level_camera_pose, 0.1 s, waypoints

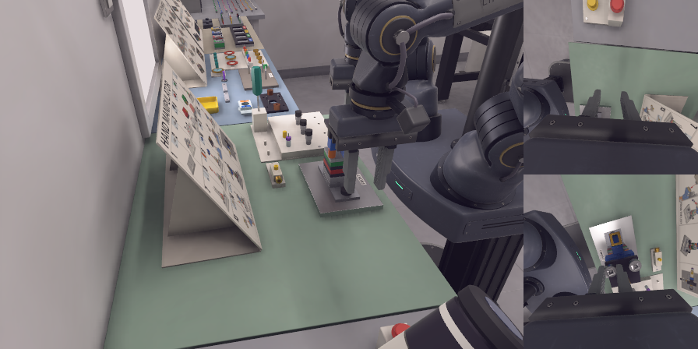R 179 359 722, -1 100 0, -100 -1 3, 20. L 141 340 472, 0 100 0, -99 0 -15, 36. Base. Camera 1323, -2 56 83, 100 4 0
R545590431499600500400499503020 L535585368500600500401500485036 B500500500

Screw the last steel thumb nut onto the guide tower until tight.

R545589430499600500400499502029 L535585368500600500401500486036 B501500500
